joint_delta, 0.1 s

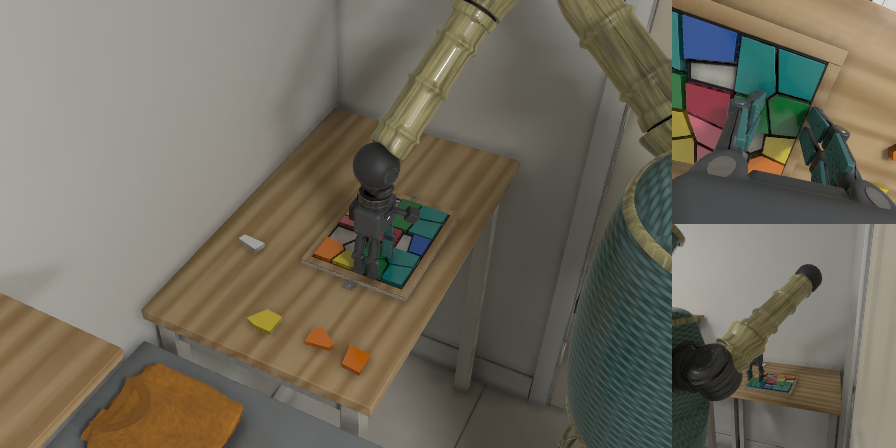R joints 127 20 39 118 -68 -45 -112, 619 -50 38, 0 0 -100, -9 100 0, 57. Torso joints 636. Base. Camera 28 978 1173, 41 -63 -66, -84 -55 -1

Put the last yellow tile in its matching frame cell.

R505500510496511489497500 B500500500
